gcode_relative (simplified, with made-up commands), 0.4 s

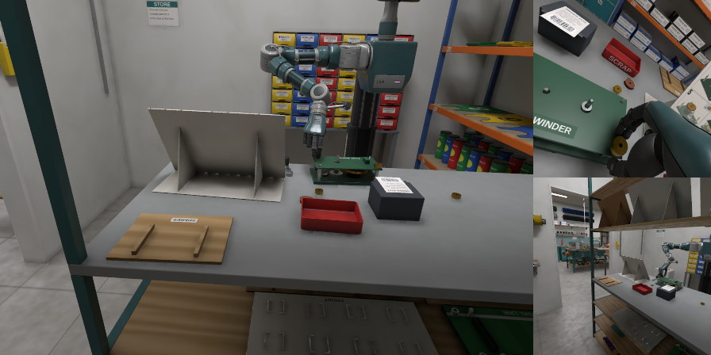R 419 -350 82, 0 0 -100, 95 -31 0, 34, tips 15 22 124, 23 71 125, 7 71 125, -10 40 66, -22 39 59. Base. Camera 1534 -607 455, -92 6 -39, 5 100 2

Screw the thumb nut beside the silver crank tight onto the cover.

G91 G1 X-0.1 Y-0.8 Z0.2 A-0.4 B-0.1 C25.0 S20.2
M100 (thumb) 0.0 4.1 0.0
M100 (index) 0.0 -4.8 0.0
M100 (middle) 0.0 -4.3 0.0
